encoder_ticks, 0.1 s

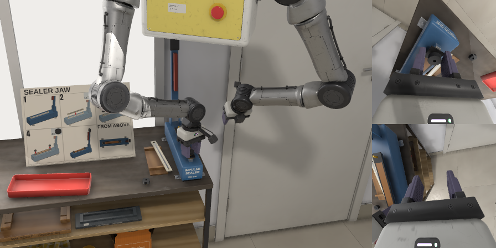R joints 12 34 -77 104 -13 -51 -120, 298 -79 172, 51 28 -81, 49 -87 0, 53. L joints -25 6 -40 96 -12 -73 96, 120 42 106, 0 0 -100, -80 60 0, 36. Torso joints 693. Base. Camera -1198 -265 979, 85 21 -49, 26 -97 3
2181,2433,1167,3230,1905,1466,679,53,1762,2116,1588,3140,1909,1217,3140,36,693,0,0,2048

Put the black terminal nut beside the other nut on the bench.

2181,2433,1167,3230,1906,1466,679,53,1809,2165,1512,3140,1948,1203,2979,36,693,0,0,2048
